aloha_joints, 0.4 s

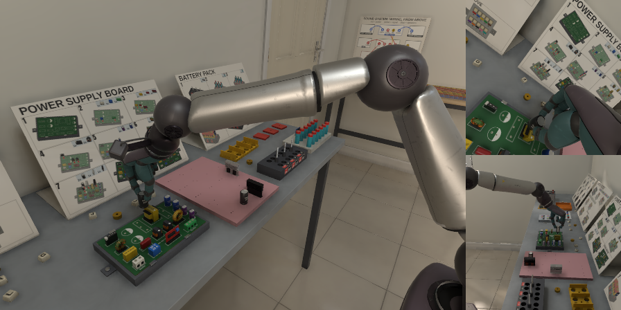R joints -6 40 32 68 -47 47 46, 680 244 884, 2 0 -100, 100 5 2, 8, tips 15 30 124, 16 63 126, 6 44 65, -10 42 58, -21 41 53. Torso joints 483. Base. Camera 182 514 1251, 58 -68 -45, -76 -65 2
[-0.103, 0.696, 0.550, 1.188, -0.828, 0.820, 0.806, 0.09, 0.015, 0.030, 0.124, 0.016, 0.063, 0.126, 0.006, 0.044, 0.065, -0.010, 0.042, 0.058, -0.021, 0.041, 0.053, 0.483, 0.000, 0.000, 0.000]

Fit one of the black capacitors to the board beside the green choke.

[-0.241, 0.691, 0.474, 1.287, -0.902, 0.779, 1.009, 0.00, 0.016, 0.035, 0.123, 0.016, 0.057, 0.124, 0.006, 0.044, 0.066, -0.010, 0.041, 0.058, -0.021, 0.040, 0.053, 0.483, 0.000, 0.000, 0.000]
